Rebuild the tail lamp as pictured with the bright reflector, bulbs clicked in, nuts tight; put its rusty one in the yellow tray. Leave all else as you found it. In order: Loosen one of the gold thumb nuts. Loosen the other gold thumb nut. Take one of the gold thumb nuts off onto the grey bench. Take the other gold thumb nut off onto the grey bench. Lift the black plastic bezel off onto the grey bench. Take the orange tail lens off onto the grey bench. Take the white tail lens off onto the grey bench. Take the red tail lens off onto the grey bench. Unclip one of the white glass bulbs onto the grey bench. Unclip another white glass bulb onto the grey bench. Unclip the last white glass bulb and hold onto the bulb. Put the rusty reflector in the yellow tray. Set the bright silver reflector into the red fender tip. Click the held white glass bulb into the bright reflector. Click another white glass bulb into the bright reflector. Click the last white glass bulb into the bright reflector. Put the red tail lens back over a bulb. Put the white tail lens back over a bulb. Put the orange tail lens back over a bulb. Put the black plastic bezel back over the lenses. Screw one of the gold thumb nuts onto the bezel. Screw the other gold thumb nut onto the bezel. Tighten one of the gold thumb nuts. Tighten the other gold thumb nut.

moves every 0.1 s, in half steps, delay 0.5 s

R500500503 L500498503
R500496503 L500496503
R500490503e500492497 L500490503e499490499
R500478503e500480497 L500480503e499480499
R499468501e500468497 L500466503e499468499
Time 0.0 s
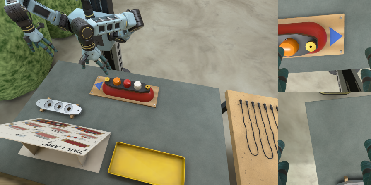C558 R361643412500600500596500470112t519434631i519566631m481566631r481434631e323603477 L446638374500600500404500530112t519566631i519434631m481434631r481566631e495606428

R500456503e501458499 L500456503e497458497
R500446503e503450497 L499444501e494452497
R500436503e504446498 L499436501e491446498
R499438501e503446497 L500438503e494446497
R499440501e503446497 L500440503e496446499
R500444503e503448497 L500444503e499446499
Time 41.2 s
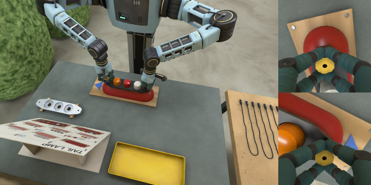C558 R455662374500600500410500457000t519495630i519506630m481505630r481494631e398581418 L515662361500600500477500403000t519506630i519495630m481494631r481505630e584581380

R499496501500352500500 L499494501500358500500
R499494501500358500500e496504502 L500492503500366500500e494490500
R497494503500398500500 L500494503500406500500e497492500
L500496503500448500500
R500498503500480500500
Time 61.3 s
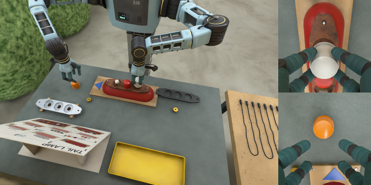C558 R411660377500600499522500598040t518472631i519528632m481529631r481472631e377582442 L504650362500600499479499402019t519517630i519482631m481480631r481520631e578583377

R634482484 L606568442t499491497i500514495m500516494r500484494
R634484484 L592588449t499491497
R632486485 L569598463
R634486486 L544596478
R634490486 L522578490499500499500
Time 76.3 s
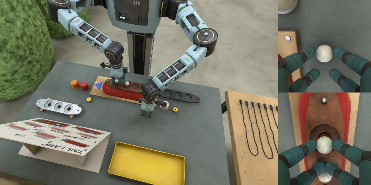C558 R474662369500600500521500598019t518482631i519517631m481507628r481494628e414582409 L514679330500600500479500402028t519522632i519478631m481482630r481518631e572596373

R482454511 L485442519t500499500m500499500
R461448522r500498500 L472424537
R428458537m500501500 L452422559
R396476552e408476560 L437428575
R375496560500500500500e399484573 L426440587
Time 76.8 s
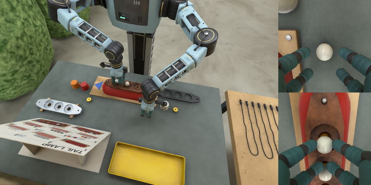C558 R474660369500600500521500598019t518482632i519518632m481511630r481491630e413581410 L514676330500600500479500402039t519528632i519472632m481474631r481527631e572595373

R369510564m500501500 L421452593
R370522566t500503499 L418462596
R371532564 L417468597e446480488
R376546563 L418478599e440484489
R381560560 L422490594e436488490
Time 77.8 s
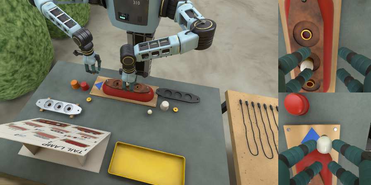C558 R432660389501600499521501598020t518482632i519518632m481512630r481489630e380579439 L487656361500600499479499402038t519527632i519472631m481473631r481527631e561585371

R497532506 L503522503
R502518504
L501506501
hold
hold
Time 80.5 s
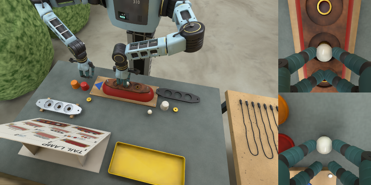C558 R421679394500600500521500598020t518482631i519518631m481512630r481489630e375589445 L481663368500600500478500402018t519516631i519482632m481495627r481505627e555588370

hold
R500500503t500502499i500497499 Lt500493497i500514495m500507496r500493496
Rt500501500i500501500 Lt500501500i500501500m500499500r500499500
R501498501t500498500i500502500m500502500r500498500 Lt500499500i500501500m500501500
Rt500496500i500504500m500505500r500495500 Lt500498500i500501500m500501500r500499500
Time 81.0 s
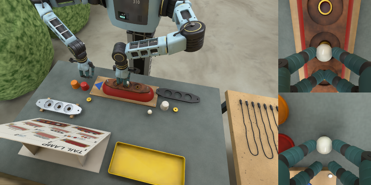C558 R421679394500600500521500598020t518482631i519518631m481512630r481489630e375589445 L481662368500600500479500402018t519516631i519482632m481495627r481505627e555587370

Rt500489500i500510500m500513501r500487501 Lt500496499i500507498m500496502r500503502
Rt500479499i500521499m500524501r500475501
Rt500476499i500525499m500529501r500470501
R501496501i500519499 L501496501
R503480503t500491500i500511500 L501484501
R506458500 L504468501
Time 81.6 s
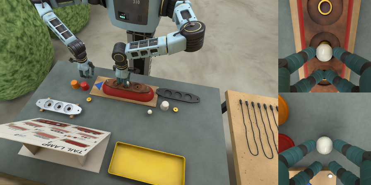C558 R420679394500600500521500598025t518479631i519521631m481515630r481486630e375589445 L481662368500600500479500402021t519518632i519480632m481493628r481507628e555587370

R520430493 L520456496
R539410484 L542452489
R570412474t500501500r500499500 L575460479
R596424463e543464426 L605472471
R617448452e565466402 L623486466
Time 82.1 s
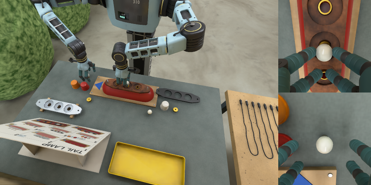C558 R421677394500600500521500598075t518454631i519545631m481544631r481456631e374588446 L481661368500600500479500402021t519518632i519481632m481489630r481509630e555586370

R628468446 L631494463
R630486446 L633502464
R632496447 L633506464
R632506447 L633508464
R633510445 L631510463e585510561
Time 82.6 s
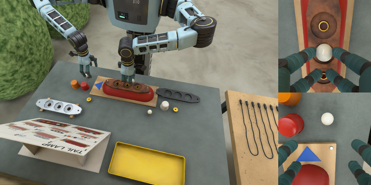C558 R432661389500600500521500598076t518454631i519546631m481545631r481454631e380581436 L493653364500600500479500402021t519518632i519481632m481489630r481509630e571583374

R633516445 L630510464
R628520449 L626510466
R611528455 L603508472
R586534465 L578504479
R551538479 L545502489
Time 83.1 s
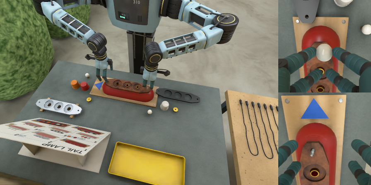C558 R459659378499600501521499598076t518454631i519546631m481546631r481454631e401581416 L521653356499600500479500402021t519518632i519481632m481489630r481509630e594586385

R522536490 L520500496
R504530498
R499522499
R499512501
R499506501
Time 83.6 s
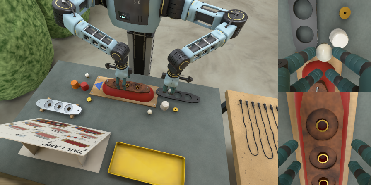C558 R484664368499600501521499598076t518454631i519546631m481546631r481454631e422588406 L544655350499600500479500402021t519518632i519481632m481489630r481509630e604589396

hold
hold
hold
hold
hold
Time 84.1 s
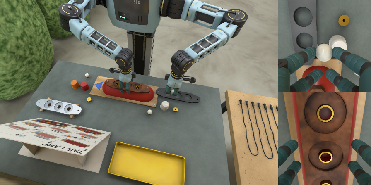C558 R485669367500600500521500598076t518454631i519546631m481546631r481454631e423590406 L545655349500600500479500402021t519518632i519481632m481489630r481509630e604589396

L497498503
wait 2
Rt500505500i500496500m500495500r500505500 L497498503
R500498503500502500500
Rt500505500i500496500m500495500r500505500
Rt500505500i500495500m500495500r500505500
Rt500505500i500495500m500499500r500505500
Rt500505500m500501500r500505500
Rt500499500i500501500m500501500r500505500
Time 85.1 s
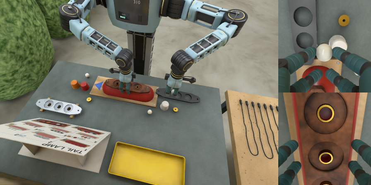C558 R485670367500600500521500598073t518456631i519545631m481544631r481456631e423590406 L545655349500600500479500402021t519518632i519481632m481489630r481509630e604589396

Rt500502500i500496500m500495500r500504500
Rt500507499i500488499m500486499r500510499
Rt500513499i500480498m500480498r500518498
Rt500513498i500480497m500480497r500520496
R497496503m500481498r500520497
R497482503
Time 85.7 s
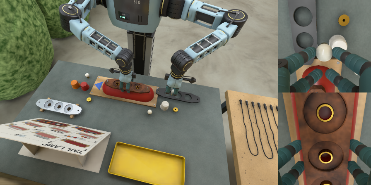C558 R485669367500600500522500598062t518462631i519541631m481541631r481462631e423590406 L545655349500600500479500402021t519518632i519481632m481489630r481509630e604589396

R497462503500498500500
R499436501m500480498
R497422500
R487434485
R473458467
R461484454
R457498450
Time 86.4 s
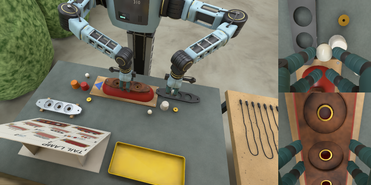C558 R485665367500600500521500598060t518463631i519540631m481540631r481464631e423588406 L545655349500600500479500402021t519518632i519481632m481489630r481509630e604589396

R467502465
hold
R494498497
hold
hold
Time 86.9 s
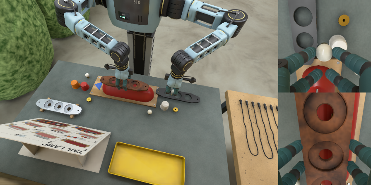C558 R480657360500600500521500598060t518463631i519540631m481540631r481464631e421585406 L545655349500600500479500402021t519518632i519481632m481489630r481509630e604589396

hold
B502501502
B509504509
B518507518
B527511527
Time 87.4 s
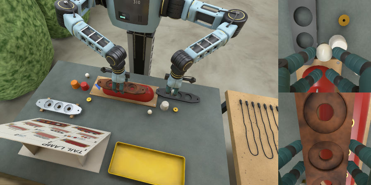C558 R478657357500600500521500598060t518463631i519540631m481540631r481464631e421586406 L545655349500600500479500402021t519518632i519481632m481489630r481509630e604589396

B535515535
B541519541
B546521547
B550523551
B552524553
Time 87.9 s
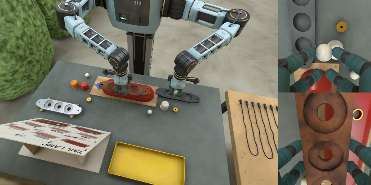C558 R484657349500600500516500599060t518463631i519540631m481540631r481464631e426586395 L551655345500600500484500401021t519518632i519481632m481489630r481509630e609589394

B552524553
B550523551
B547522548
B542519543
B536516537
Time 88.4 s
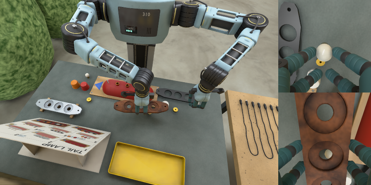C558 R512657321500600500498500600060t518463631i519540631m481540631r481464631e446586355 L579655328500600500502500400021t519518632i519481632m481489630r481509630e626589387

B529512529
B520508520
B510504510
hold
hold
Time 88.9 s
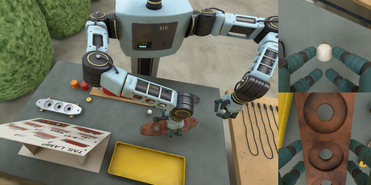C558 R543658298500600500481500598060t518463631i519540631m481540631r481464631e471586321 L608656317500600500519500402021t519518632i519481632m481489630r481509630e644589385

hold
hold
hold
hold
hold
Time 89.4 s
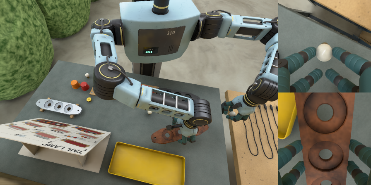C558 R550657295500600500477500597060t518463631i519540631m481540631r481464631e477586314 L614655316500600500523500403021t519518632i519481632m481489630r481509630e648589384

hold
R483500492500508500500
R466504478500516500500
R441510458500524500500
R419514440500526500500
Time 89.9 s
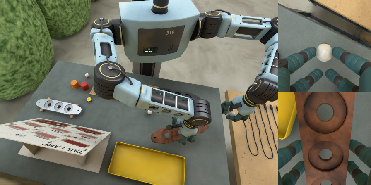C558 R550658295500600500477500597060t518463631i519540631m481540631r481464631e478586315 L614655316500600500523500403021t519518632i519481632m481489630r481509630e648589384

R405518430499526499500
R396520424500526500500
R394520423500526500500
R394520423500526500500
R397520423499526501500
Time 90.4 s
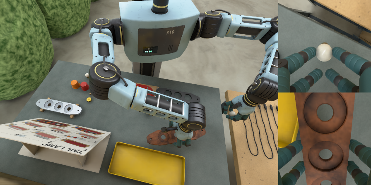C558 R542659288500600500488500599060t518463631i519540631m481540631r481464631e472587314 L614655316500600500523500403021t519518632i519481632m481489630r481509630e648589384

R400520426499524501500
R416516440499524501500
R436512455499524499500
R463504475499518499500
R483500490
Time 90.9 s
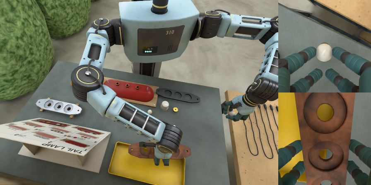C558 R521664272500600500507500600060t518463631i519540631m481540631r481464631e459590313 L614655316500600500523500403021t519518632i519481632m481489630r481509630e648589384

hold
hold
R497496503499500501500
hold
hold
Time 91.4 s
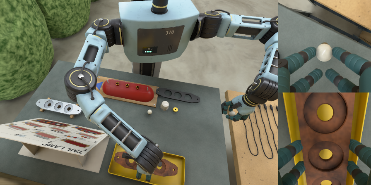C558 R509667262501600500522500598060t518463631i519540631m481540631r481464631e455592314 L614655316500600500523500403021t519518632i519481632m481489630r481509630e648589384

R503512503
R509530502
R513556504
R514570502
R513566504
R506552503
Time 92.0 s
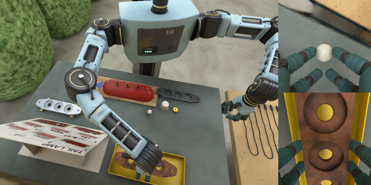C558 R509667262500600500522500598060t518463631i519540631m481540631r481464631e455592314 L614655316500600500523500403021t519518632i519481632m481489630r481509630e648589384

R503534503
R497522503
hold
hold
hold
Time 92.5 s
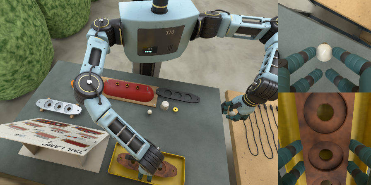C558 R512679262500600500522500598060t518463631i519540631m481540631r481464631e461599313 L614655316500600500523500403021t519518632i519481632m481489630r481509630e648589384

R500500503t500509499i500485499m500485498r500514498
Rt500503500i500495500m500495500r500505500
Rt500499500i500501500m500501500r500499500
R497496503t500497500i500503500m500503500r500497500
R497486503t500495500i500505500m500505500r500495500
R497474503t500493500i500505500m500506500r500493500
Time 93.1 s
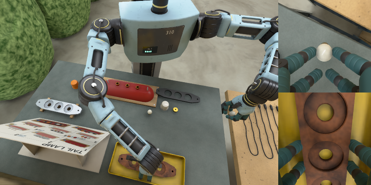C558 R512683262500600500522500598061t518463631i519540631m481541631r481463631e461601314 L614655316500600500523500403021t519518632i519481632m481489630r481509630e648589384

R499456501t500495500i500503500m500503500
R499446504500498500500t500498500i500499500m500499500r500497500
R498444520500490500500i500499500
R501450541501480499500
R505452566501474499500e461458505 Le500500497
R507452587501470499500
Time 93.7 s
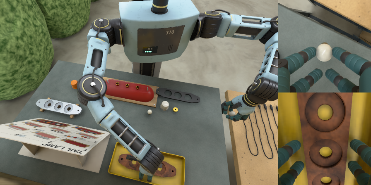C558 R512680262500600500522500598073t518456631i519546631m481546631r481457631e460599313 L614655316500600500523500403021t519518632i519481632m481489630r481509630e648589384

R509452600501468501500
R509454603501468501500
R508462586501468501500
R505470566503470500500
R503482541503478500500
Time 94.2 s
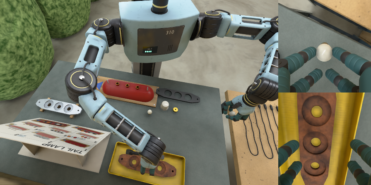C558 R513669271500600499509501600073t518456631i519545631m481544631r481456631e453591314 L614655316500600500523500403021t519518632i519481632m481489630r481509630e648589384

hold
hold
hold
R497500503
hold
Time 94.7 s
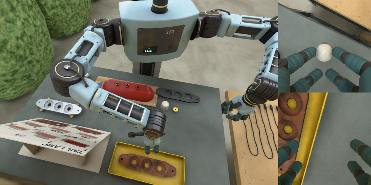C558 R515662287500600499488501599073t518456631i519545631m481544631r481456631e446585316 L614655316500600500523500403021t519518632i519481632m481489630r481509630e648589384

B498498498
B490494491
B480488482
B470481473
B461476465
B454472458
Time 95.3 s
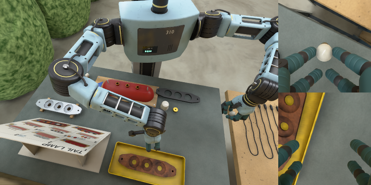C558 R515662288500600500486500599073t518456631i519545631m481544631r481456631e446585316 L614655316500600500523500403021t519518632i519481632m481489630r481509630e647589384

B449469454
B446468452
B445468451
B447469452
B451470455
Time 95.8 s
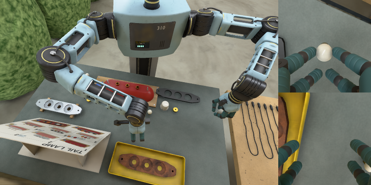C558 R492662303500600500495500600073t518456631i519545631m481544631r481456631e423585341 L593655321500600500513500401021t519518632i519481632m481489630r481509630e631589386

B456473460
B464478467
B473484475
B483489484
hold
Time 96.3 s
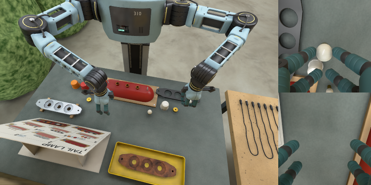C558 R453662337500600500513500599073t518456631i519545631m481544631r481456631e393585386 L556655337500600500495500400021t519518632i519481632m481489630r481509630e605589393

hold
hold
hold
hold
hold
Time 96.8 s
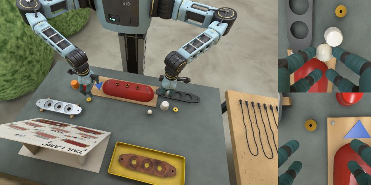C558 R435662358500600500523500597073t518456631i519545631m481544631r481456631e382585408 L537655348500600500485500401021t519518632i519481632m481489630r481509630e594589397

hold
hold
hold
hold
hold
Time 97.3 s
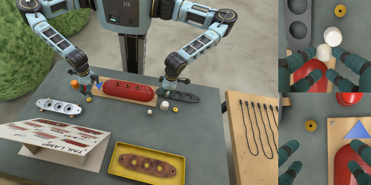C558 R436662357500600500523500597073t518456631i519545631m481544631r481456631e382585408 L538655347500600500485500401021t519518632i519481632m481489630r481509630e594589398

R481504497t500498500i500501500m500502500r500498500
R461510489
R431518475
R405524465500498500500i500501500
R389528459
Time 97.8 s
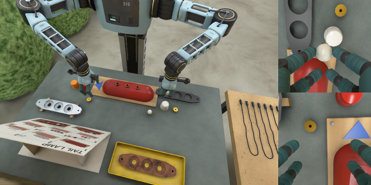C558 R436662357500600500523500597073t518456631i519545631m481544631r481456631e382585408 L538655347500600500485500401021t519518632i519481632m481489630r481509630e594589398

R380532456
R378532456
R376532455
R376532455
R382530458499498501500
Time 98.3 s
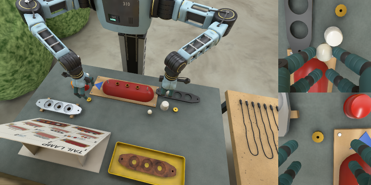C558 R424665352500600500522500597075t518454631i519545631m481546631r481454631e378588411 L538655347500600500485500401021t519518632i519481632m481489630r481509630e594589398

R402526465
R425518475
R458510486
R480504495
hold
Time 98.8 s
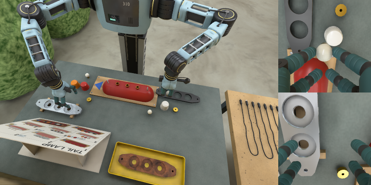C558 R399672342501600501522499598075t518454631i519546631m481546631r481454631e377594412 L538655347500600500485500401021t519518632i519481632m481489630r481509630e594589398

hold
hold
R500506500
R499516499
R499528499
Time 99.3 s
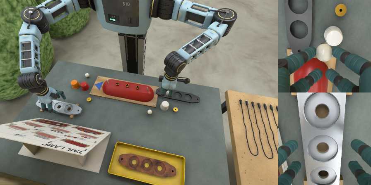C558 R387675338500600500521499598075t518454631i519546631m481546631r481454631e378597411 L538655347500600500485500401021t519518632i519481632m481489630r481509630e594589398

R500532500
R500526503
hold
hold
R500500503
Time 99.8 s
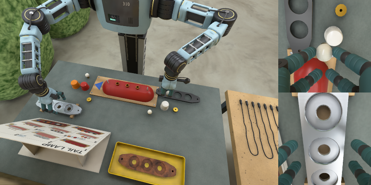C558 R387677337500600500521500598075t518454631i519546631m481546631r481454631e379598410 L538655347500600500485500401021t519518632i519481632m481489630r481509630e594589398

hold
hold
Rt500505500i500495500m500496500r500505500
R500498503500502500500
Rt500505500m500496500
Rt500505500i500495500m500495500r500505500
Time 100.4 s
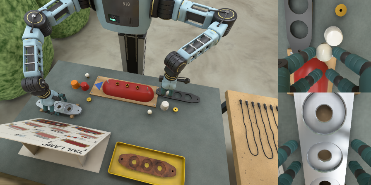C558 R387681337500600500521500598075t518454631i519546631m481546631r481454631e380600410 L538655347500600500485500401021t519518632i519481632m481489630r481509630e594589398

Rt500505500i500495500m500495500r500505500
Rt500505500i500495500r500505500
Rt500501500i500499500m500499500r500501500
Rt500505500i500492500m500492500r500508500
Rt500510499i500484498m500484498r500515498
Rt500514498i500479497m500480497r500520497
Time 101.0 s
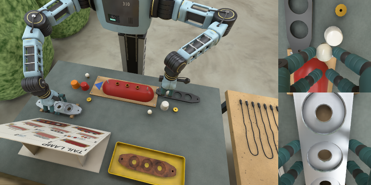C558 R387681337500600500522500598063t518461631i519540631m481541631r481461631e380600410 L538655347500600500485500401021t519518632i519481632m481489630r481509630e594589398

hold
R500496503i500481497
R500484503
R506466505
R526438510497498500500
R552420517
R583416527e488448508 Le497498497
R605426536e497452500
R621442539e507458495
R628456541
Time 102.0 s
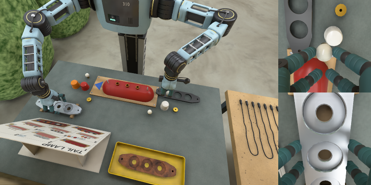C558 R387678337500600500522500598060t518462631i519539631m481539631r481462631e379597411 L538655347500600500485500401021t519518632i519481632m481489630r481509630e594589398

R632468542
R634476543
R635482544
R637486543
R637488543501500499500
